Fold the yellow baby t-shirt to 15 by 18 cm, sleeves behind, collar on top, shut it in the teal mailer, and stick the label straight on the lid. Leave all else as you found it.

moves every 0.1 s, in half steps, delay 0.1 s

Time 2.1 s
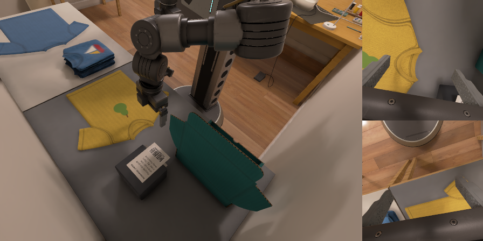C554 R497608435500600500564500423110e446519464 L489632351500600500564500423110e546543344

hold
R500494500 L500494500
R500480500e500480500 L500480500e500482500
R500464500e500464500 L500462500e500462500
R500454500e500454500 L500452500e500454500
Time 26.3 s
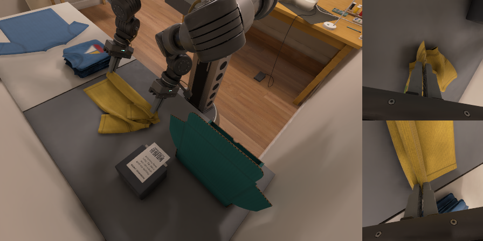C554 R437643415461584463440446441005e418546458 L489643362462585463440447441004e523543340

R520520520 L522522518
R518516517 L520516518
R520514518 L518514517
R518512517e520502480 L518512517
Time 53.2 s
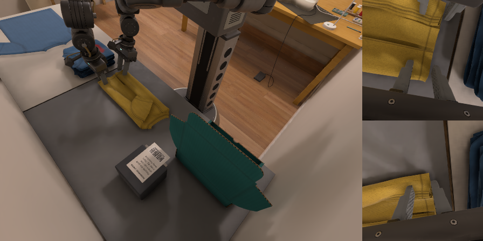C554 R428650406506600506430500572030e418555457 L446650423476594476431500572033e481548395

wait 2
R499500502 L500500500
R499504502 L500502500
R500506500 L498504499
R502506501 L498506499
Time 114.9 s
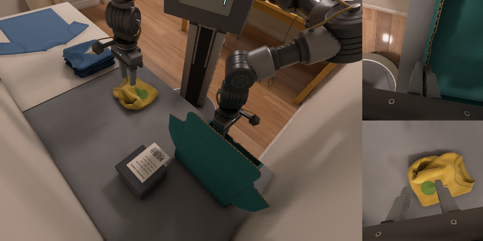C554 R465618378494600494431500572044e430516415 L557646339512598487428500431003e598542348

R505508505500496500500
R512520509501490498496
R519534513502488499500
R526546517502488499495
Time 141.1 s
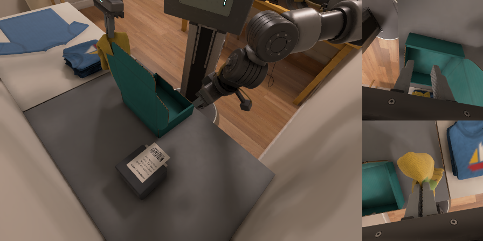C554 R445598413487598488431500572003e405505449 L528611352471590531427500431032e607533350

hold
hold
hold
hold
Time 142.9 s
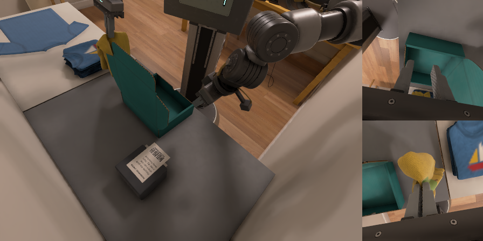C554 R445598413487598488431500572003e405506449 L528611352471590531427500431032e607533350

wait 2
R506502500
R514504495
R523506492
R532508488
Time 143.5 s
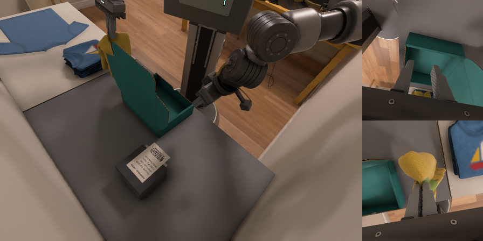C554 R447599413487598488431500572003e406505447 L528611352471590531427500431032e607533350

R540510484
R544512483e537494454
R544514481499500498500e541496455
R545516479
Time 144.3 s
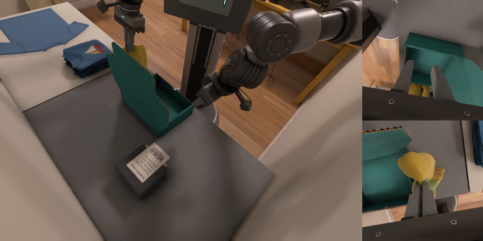C554 R464605404488599488431501572003e421506428 L528611352471590531427500431032e607533350

R523518477
R523520477
R523520477
R521520477
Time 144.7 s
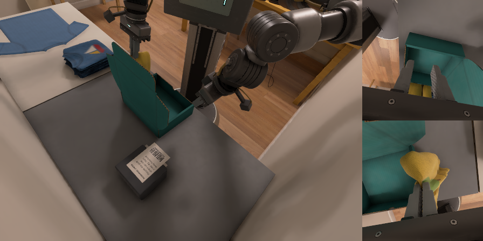C554 R469609399488599488431501572003e426509422 L528611352471590531427500431032e607533350

R521520477
R520520479
R522520479501500502500
R520518479503500503500
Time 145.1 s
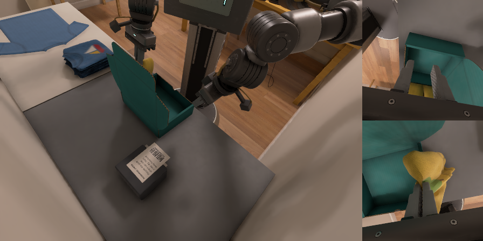C554 R473614394488599488431500572003e431513416 L528611352471590531427500431032e607533350

R520516479503500503500
R520516479503500503500
R520516480
R520516480501500502500e534506482
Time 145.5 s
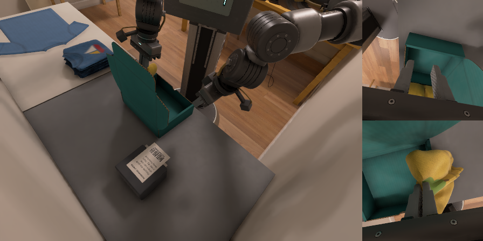C554 R477617389486599491431497572003e437517411 L528611352471590531427500431032e607533350

R520518480503500503500e536508481
R520516480503500505500e534514480
R520516480503500505500e530516481
R517516482e531514484
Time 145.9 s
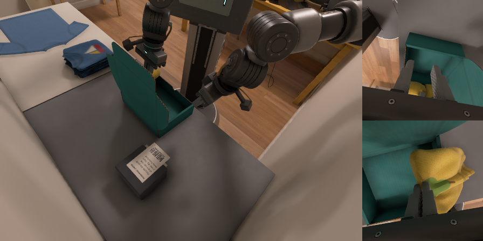C554 R482621385483598493431493572003e444519406 L528611352471590531427500431032e607533350

R517516482501500502500
R517516482501500502500
R517516482
R517516482502500501500
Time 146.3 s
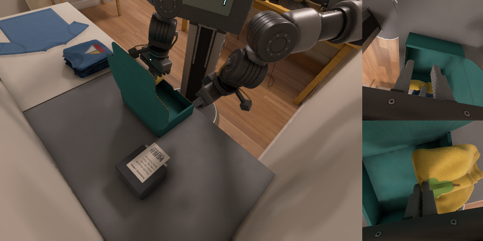C554 R485625381481598494431491572003e450522403 L528611352471590531427500431032e607533350

R517516482
R517516484501500502500
R517516484
R517516484501500502500
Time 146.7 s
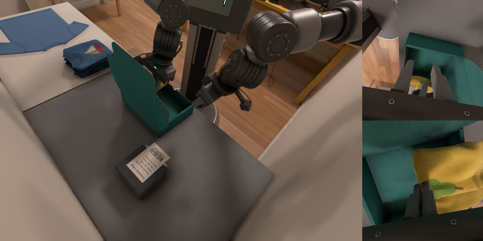C554 R489628377480598496431489571003e455526400 L528611352471590531427500431032e607533350

R517516484
R514514485
R508510492500500500500
hold
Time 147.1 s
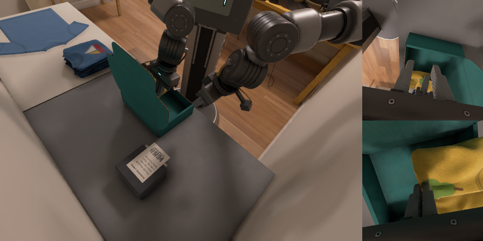C554 R492631374479598497431488571003e461529398 L528611352471590531427500431032e607533350

R500500500
hold
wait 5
R501502498
R503504495
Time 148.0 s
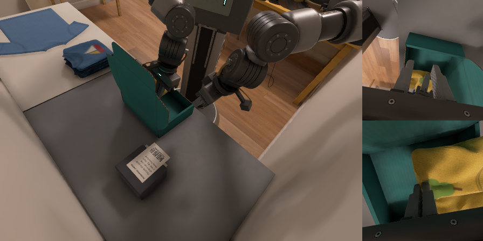C554 R492632374479598496431488571003e461530398 L528611352471590531427500431032e607533350

R511508489
R514510485
R517512482
R518514480
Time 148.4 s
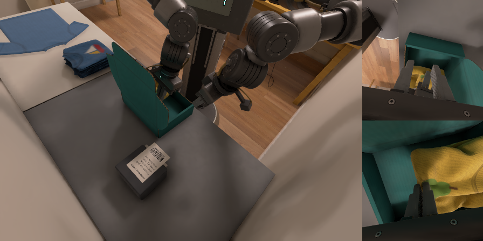C554 R494634371479598497431488571003e463531397 L528611352471590531427500431032e607533350

R520516479
R520518479498500499500
R518516480
R517514484
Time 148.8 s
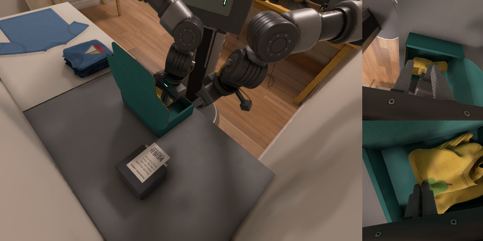C554 R498637366480598496431488572003e469535396 L528611352471590531427500431032e607533350

R514514487499500498500
R512516487497500497500
R512516487497500497500
R514516487497500497500
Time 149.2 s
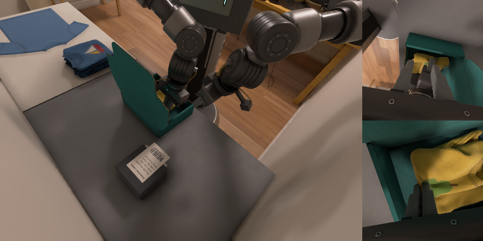C554 R501641363481598495431490572003e472538395 L528611352471590531427500431032e607533350

R512516487
R511514489497500497500
R511512490497500497500
R508512492497500497500
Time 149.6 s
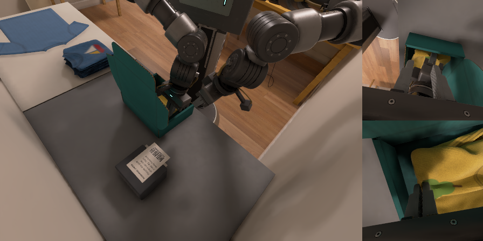C554 R504644361483598493431493572003e474542395 L528611352471590531427500431032e607533350

R506510493497500497500e494518498
R503506497e488518499
R501502498
hold
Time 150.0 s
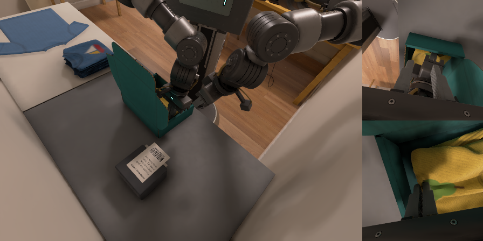C554 R505646359484598491431495572003e473545394 L528611352471590531427500431032e607533350

hold
hold
R499502502499500498500
R498504506495500495500
R496504507495500495500
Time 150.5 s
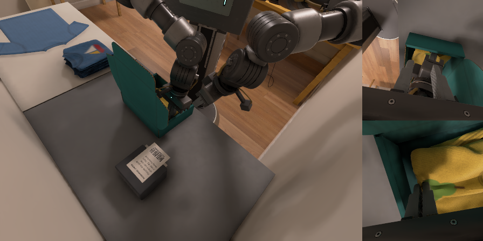C554 R505646360485598490431497572003e472545394 L528611352471590531427500431032e607533350

R497504505497500495510
R499502504499500498506
hold
R500500500
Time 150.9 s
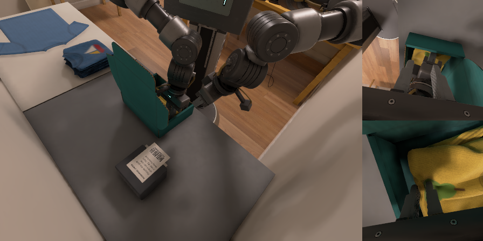C554 R504647361488599488431500572013e468546395 L528611352471590531427500431032e607533350

hold
hold
R500500500500500500510
hold
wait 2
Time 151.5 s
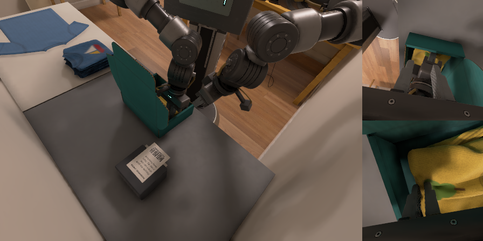C554 R504647361488599488431500572010e468546395 L528611352471590531427500431032e607533350

R500498500
R500490500
R499480502
R498468501
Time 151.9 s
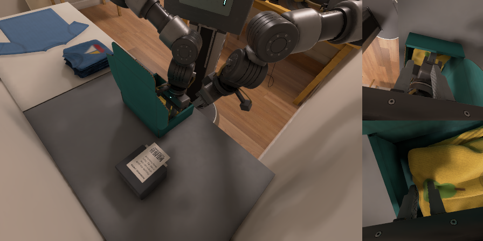C554 R505646360488599488431500572019e468545395 L528611352471590531427500431032e607533350

R497460503500500500503
R497456503
R497456503500500500505
R492460506499500498500
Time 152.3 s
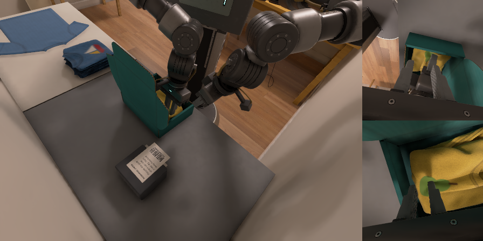C554 R504638361488599488431500572022e467539395 L528611352471590531427500431032e607533350

R486462513495500497500
R476462520493500494500
R467460529495500495504
R460460535495500495500
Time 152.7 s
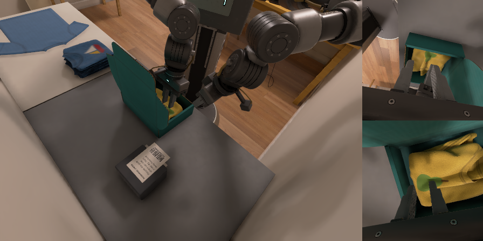C554 R501630364490598485431504572024e460533398 L528611352471590531427500431032e607533350

R457460538495500495500e435462528
R454462539495502495500
R454466541495500495503
R459470537495500495500
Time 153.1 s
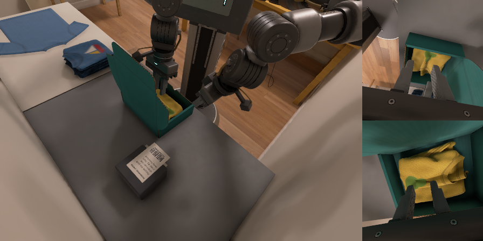C554 R492621371494598481431510572028e446526403 L528611352471590531427500431032e607533350

R465474530495500495500
R475482522495500495500
R484488514495500495500
hold
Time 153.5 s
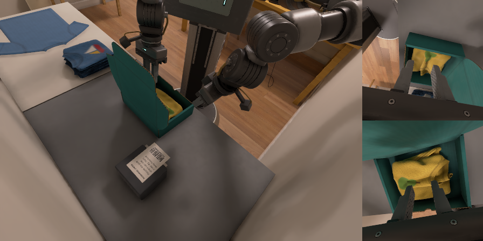C554 R485616378498597476432516571031e434522410 L528611352471590531427500431032e607533350

R498498501500500500503
R500500500
hold
hold
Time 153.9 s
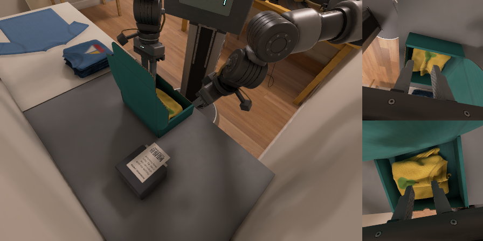C554 R484615379499597475432518571034e432522411 L528611352471590531427500431032e607533350

hold
hold
R502502501502486501500
R501502502503472503500
R501504502505464503500
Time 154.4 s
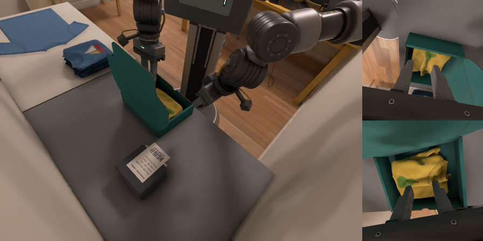C554 R484615379501597476427517567034e432522411 L528611352471590531427500431032e607533350

R501506504505464505503
R503510505505464505500e500500500
R503512505505464503500
R503512505503464503500
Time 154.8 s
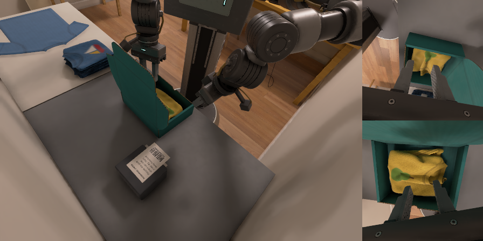C554 R485617380503598480412512545037e431523412 L528611352471590531427500431032e607533350

R503514505503466503500
R503516505505466505500
R503518505505466505503
R505518505503466503500
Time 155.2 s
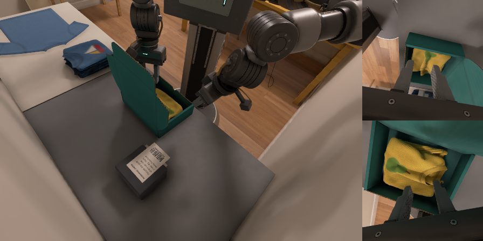C554 R485620381504599484403508521037e431525411 L528611352471590531427500431032e607533350

R502520507503466503500
R500522506505464505500
R502522507505464505500
R504522507505466503500e510506492
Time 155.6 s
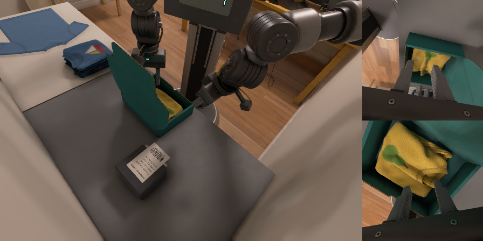C554 R486625382505599489400504495040e431527410 L528611352471590531427500431032e607533350

R502522507503466503500
R503522505503466505503
R500524506505466505500
R500524506505466503500
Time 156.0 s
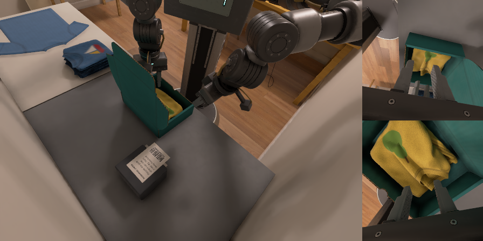C554 R486629383504600493404502471041e434529408 L528611352471590531427500431032e607533350

R501524504505466503500
R501524504503464505500
R501524504503464505500
R501522504505466503500
